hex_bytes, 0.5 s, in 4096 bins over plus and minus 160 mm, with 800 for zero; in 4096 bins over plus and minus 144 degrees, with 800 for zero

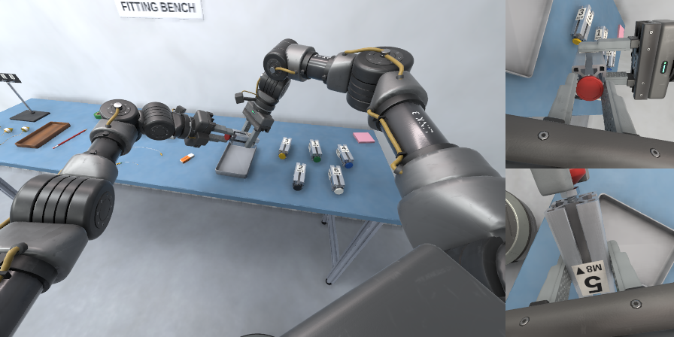R -25 418 582, -43 89 -12, -45 -10 89, 40. L -85 374 548, 75 50 43, 59 -80 -10, 29. Camera 1398, 0 69 72, 100 0 0

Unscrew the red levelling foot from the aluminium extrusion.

800800800800800800FF280280081E802802B30A37
